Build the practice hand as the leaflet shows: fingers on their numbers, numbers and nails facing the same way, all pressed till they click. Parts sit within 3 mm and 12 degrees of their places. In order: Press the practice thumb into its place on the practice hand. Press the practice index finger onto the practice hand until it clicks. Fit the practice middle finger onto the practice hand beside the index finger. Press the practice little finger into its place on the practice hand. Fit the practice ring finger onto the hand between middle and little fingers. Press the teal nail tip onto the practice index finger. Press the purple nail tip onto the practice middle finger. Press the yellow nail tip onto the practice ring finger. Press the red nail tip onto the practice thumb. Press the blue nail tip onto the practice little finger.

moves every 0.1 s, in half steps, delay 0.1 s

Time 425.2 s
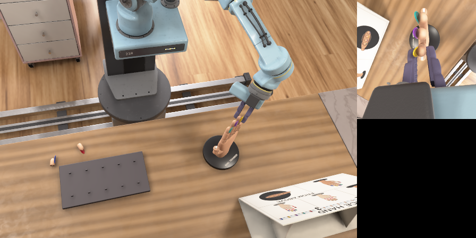C560 R569723380468583455418500557015e544672473

R503508500
hold
hold
R501510502
R501514502
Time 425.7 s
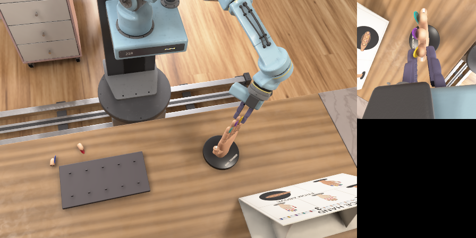C560 R569724380468583455418499557015e544672473

R503516500
R503518500
R503518500
R501514502
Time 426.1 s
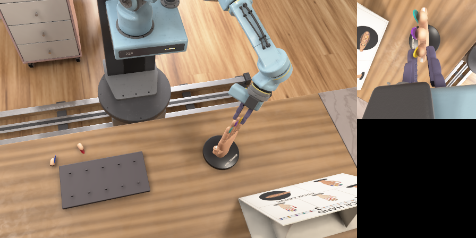C560 R569725380468583454418500557015e544672473

R501514502
hold
hold
R502504499
R503506500
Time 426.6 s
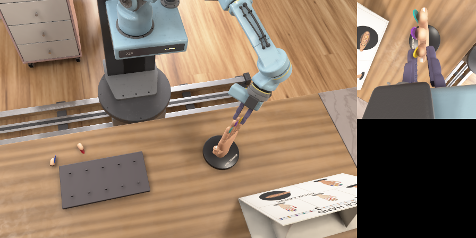C560 R569725380468583454418500557015e544672473

hold
R504508502
hold
hold
R500500500500500500500
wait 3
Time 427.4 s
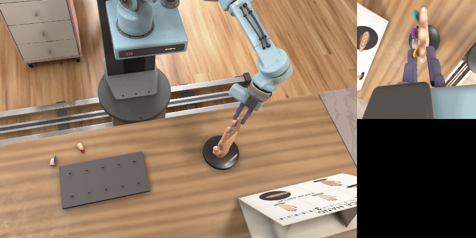C560 R569725380468583455418499557015e544672473

R502500499500500500510
R502500499500500500509
R500502500
hold
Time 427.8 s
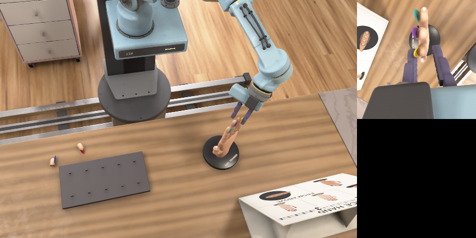C560 R569725380468583455418499557024e544673473

R502500499
R504500499
R507498500
R508490504
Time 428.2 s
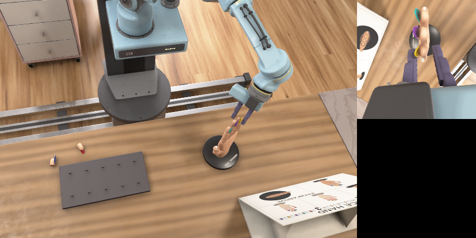C560 R570725380468583455418499557024e545673473

R506474508
R504448512502500499500
R499426513
R485412511
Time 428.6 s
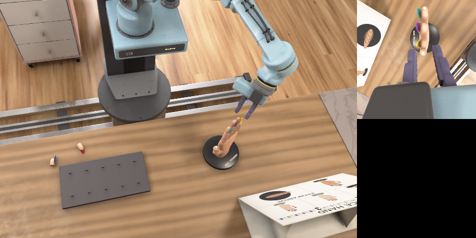C560 R571717382469584455418499557024e544672474

R464416508501498502500
R435438505508496504500
R408468502516492506500
R391506499526486509500
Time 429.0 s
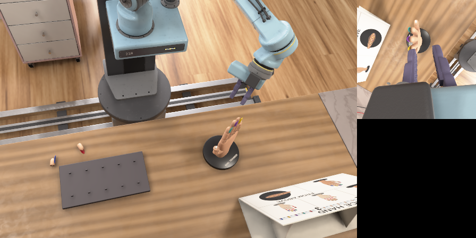C560 R561701383468585458416496555024e538664476

R386534498533482511500
R387554497535480512500
R392562497537478510500
R393568498539478509500
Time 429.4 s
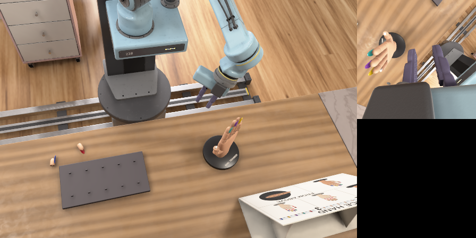C560 R536710383466591475411478539024e526656473

R392572497540478508500
R393574495541476505500
R398572495538476502500
R396574496538476502500
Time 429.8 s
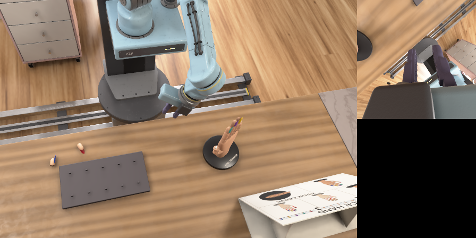C560 R513725382464593496407465514024e517658464

R398574495538478502500
R398574495540478501500
R397576493540476498500
R397574493539478496500
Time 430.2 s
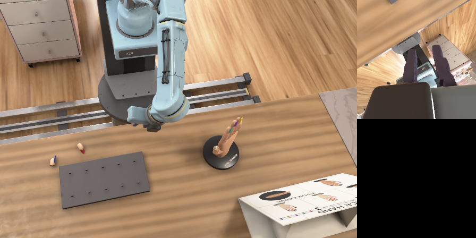C560 R490742381463591518407465487024e507666451

R397572493540478494500
R397570490539478492500
R393570491539478492500
R394566490539480492500
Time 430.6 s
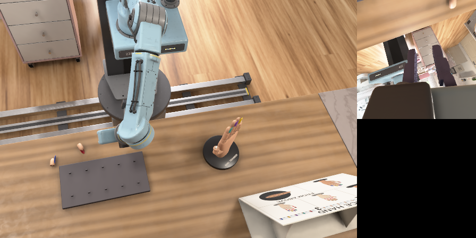C560 R467758379463584538410477462024e494681437

R399560489537482490500
R408554492532484489500
R428544495524488492500
R456528497514492495500
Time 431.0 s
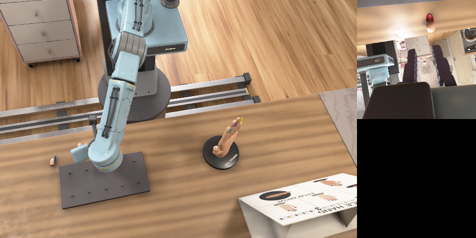C560 R446770378463575554415496447024e480703427

R477518499508496497500
hold
R498502501
hold
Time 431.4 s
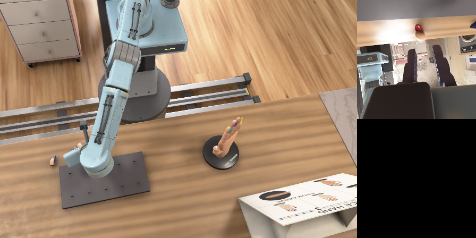C560 R441773378463573557416500445024e476711425

hold
R500504503499496498500
R497510507496492498500
R495518511495490496500
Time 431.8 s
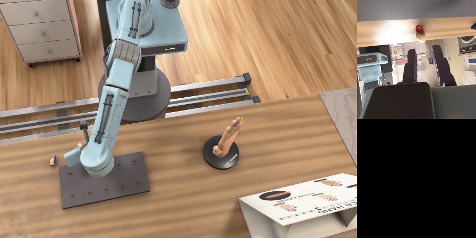C560 R441774378462574556418500443024e476710425

R495524511495490496500
R493524510496494498500
R493522507
R494516505499500498500
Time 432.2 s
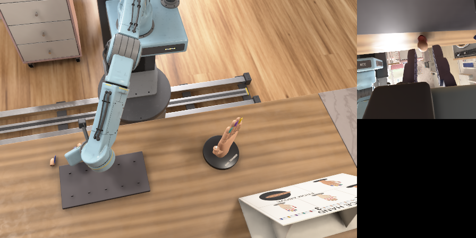C560 R440779381460576552421500439024e476705426

R497508502
R498502501
hold
hold
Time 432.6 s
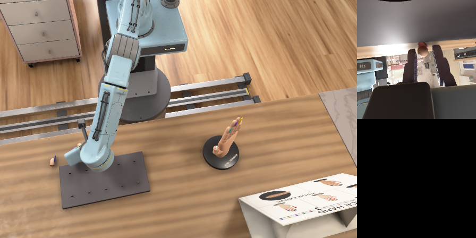C560 R439781381461576551421500439024e475705426

hold
R500500500500498500476
hold
hold
hold
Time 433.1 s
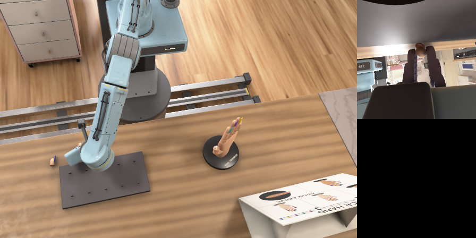C560 R439781381460576551421500438015e476705426

hold
hold
R500496500
R502490499
R516480498496500495500
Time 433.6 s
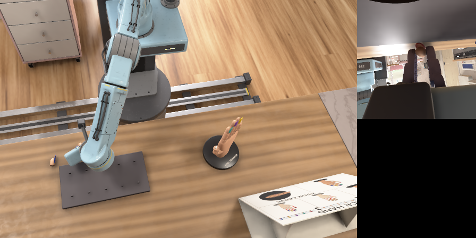C560 R439780381460576551421500438015e476704426

R538468495491498487500
R566456492484496477500
R594448487478496466500
R613444485474494460500
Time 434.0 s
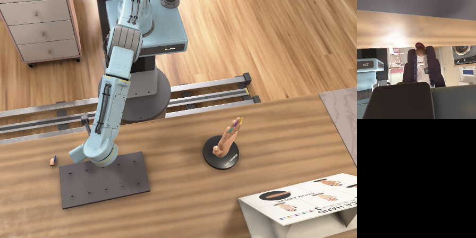C560 R447774380467583545422504437015e477695429

R620444485471492459500
R626442483468492459500
R623444483469494461500
R623444483469492461500
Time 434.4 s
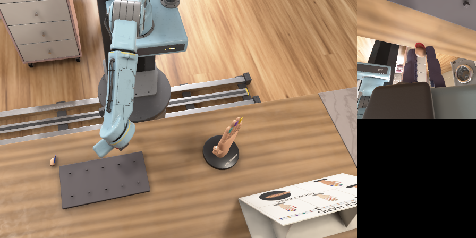C560 R473762377492597524428511431015e479677438

R626444483468492459500
R623446483466492460500
R626446481465492461500
R628446482465492461500
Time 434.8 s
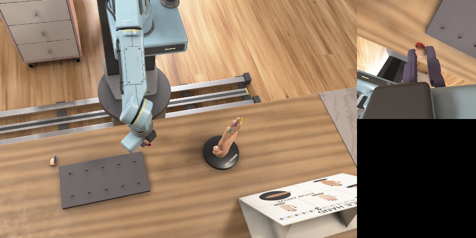C560 R500750373520598501437514424015e479666446

R628448482465494461500
R626454483463494462500
R630458483462494464500
R623468483464494467500
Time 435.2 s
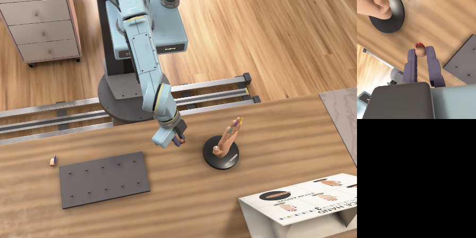C560 R528739369546586478444509417015e479661450

R604484484469496471500
R576496490476498478500
R544504493486500488500
R521506495493500493500
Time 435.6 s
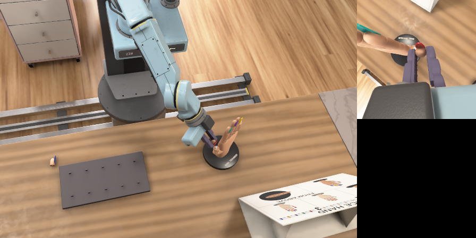C560 R550734366563568463448501414015e478664447

hold
R500502500
hold
hold
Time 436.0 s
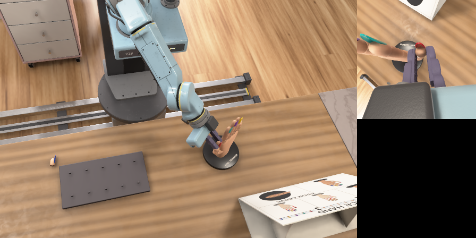C560 R553735365565565460448499414015e477666446

R501508504
R503516508
R503524508
R502528506503502500500
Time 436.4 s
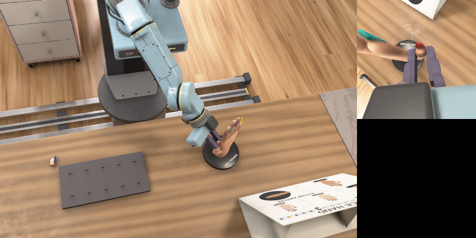C560 R553737366565565460448499414015e476666445

R501526504
R501518502500500500500
R500510500
R502510499
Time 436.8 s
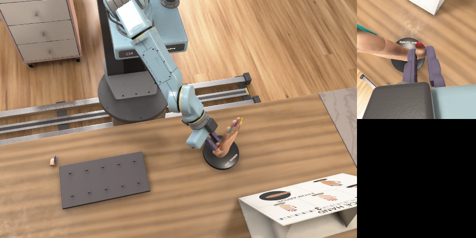C560 R553741367565565460448500415015e476668444

hold
hold
hold
R502510499
R502514499
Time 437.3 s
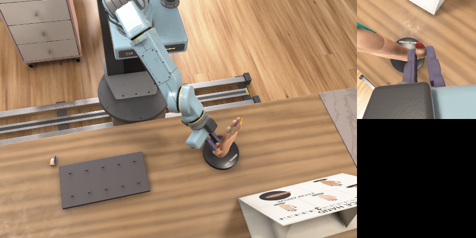C560 R554742367565565460448500415015e476669443

R502516499
R502516499
R502516499
R502512499
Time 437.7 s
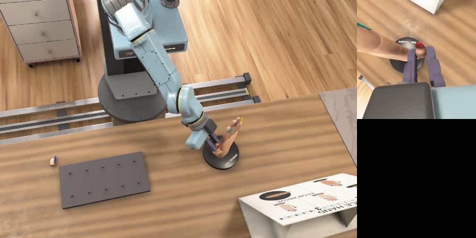C560 R554743367565565460448500415015e475670443

R502512499
hold
hold
R500504500
R500506500
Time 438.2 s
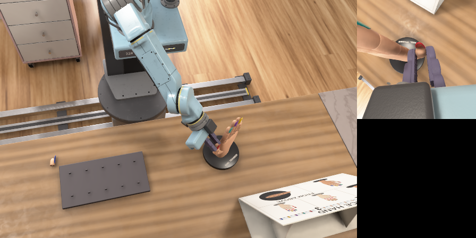C560 R553743367565565460448499415015e475670442

hold
hold
R500500500500500500500
hold
hold
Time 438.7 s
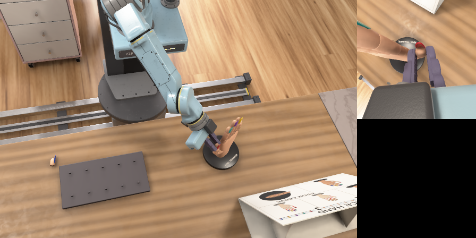C560 R553743367565565460448500415015e475670443

hold
R500500500500500500510
hold
hold
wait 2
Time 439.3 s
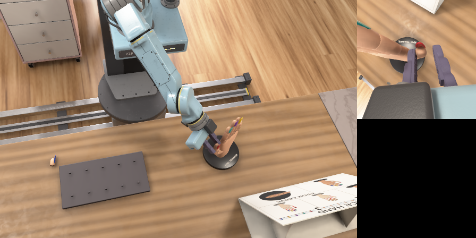C560 R554743367565565460448500415025e475670443

R501502504
R500498507501500502500
R496490508
R484478504503502500500
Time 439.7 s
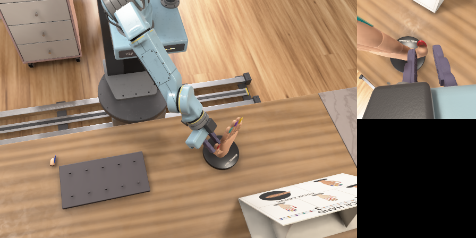C560 R553743368565565460448500415025e475669443

R460466502504506502500
R437456501505510504500
R411460500509516506500
R393474495512518506500
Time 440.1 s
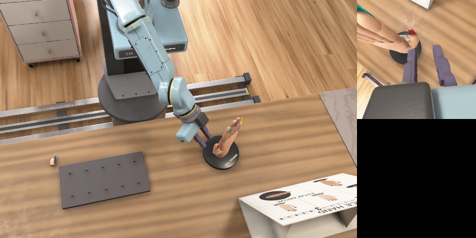C560 R543735369561568459443502418025e472663449

R382490494512520506500
R378506494512520506500
R377518493510522507500
R374528492510524507500
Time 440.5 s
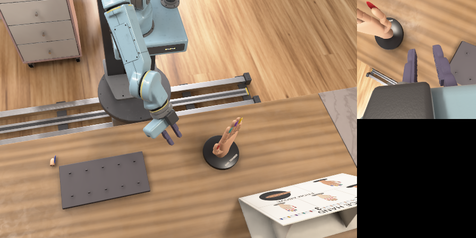C560 R517734368551574457431506428025e465656456

R377534493509522506500
R379536493509522506500
R378540494509524506500
R380542495507524507500
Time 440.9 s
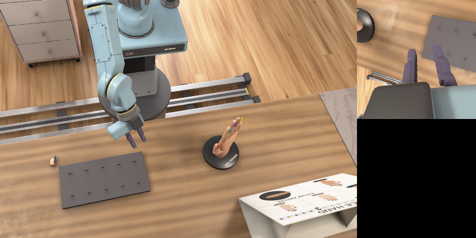C560 R490741367540579454419507442025e457656458

R379546493506524505500
R382546494504524505500
R381550492505524506500
R382550494505524506500
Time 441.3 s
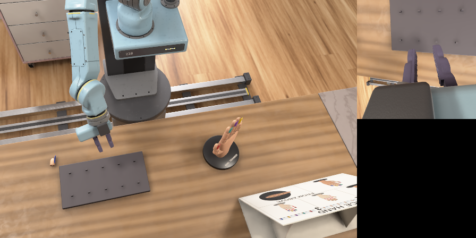C560 R463751366528583451409506458025e449660457

R385550494504524505500
R382550494501524504500
R382554494501524504500
R390552495501524504500e470540482
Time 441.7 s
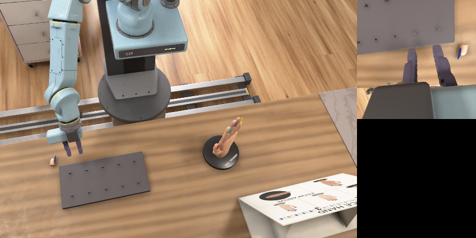C560 R438762364516585449403503475025e441667454

R408548495501522504500
R432538495500516503500
R454528498500510503500
R479516498
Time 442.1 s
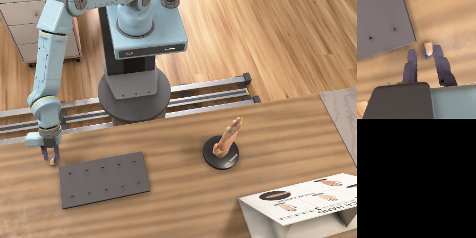C560 R419772364507585448401501489025e434675451

R494508499
hold
R500498500
hold
hold
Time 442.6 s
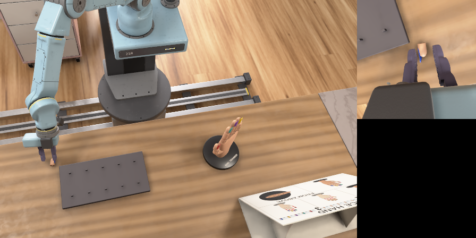C560 R418774363506585448401500489025e433677450

R501508502497502500500
R504518502
R504530502497502500500
R503534500497500500500
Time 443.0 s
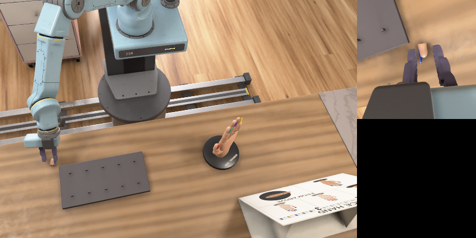C560 R418776364505584447400500490025e432678450

R497528500
R498514497
hold
R500502500
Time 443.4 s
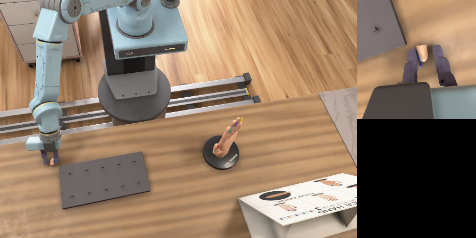C560 R418781363505584446400500490025e429682449

hold
hold
R500500500500500500475
hold
hold
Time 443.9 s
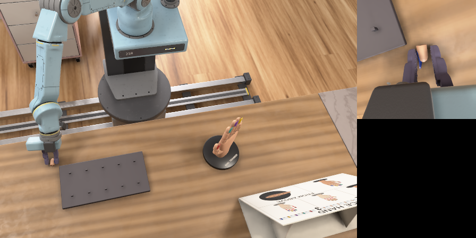C560 R418781363505584446400500490017e429682449

hold
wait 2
R500498500
R500492500499502498500
R500488500501506492500
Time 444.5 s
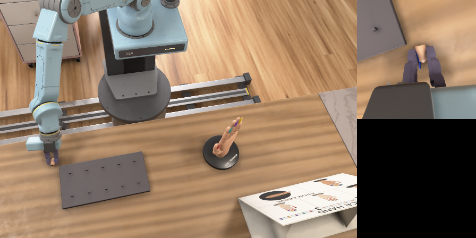C560 R418781363505584446400500490015e429682449

R501484502506510484500
R502484503507520473500
R505484504512528462500
R504488502518534453500
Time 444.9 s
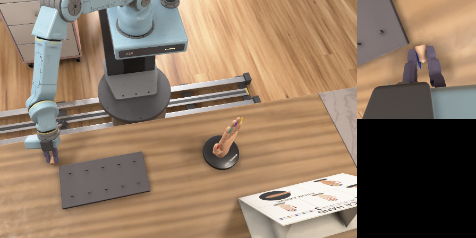C560 R418778364511584447401513500015e429681450

R507490503521538448500
R506492505524538448500
R507492507527540449500
R507494507528540450500
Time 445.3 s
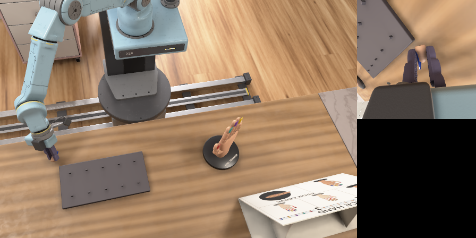C560 R420775365529584454417546531015e430683449

R506494508531538451500
R507496510534536451500
R507498510537536452500
R507502510538536453500
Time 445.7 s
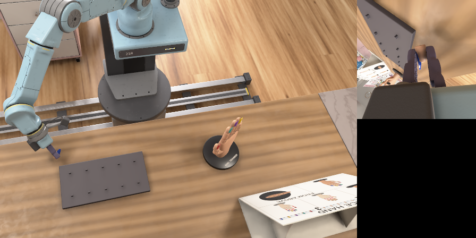C560 R421774366548579462451560564015e429688446

R506502508542534455500
R506504505543532457500
R506506505544532458500
R505506506545530460500
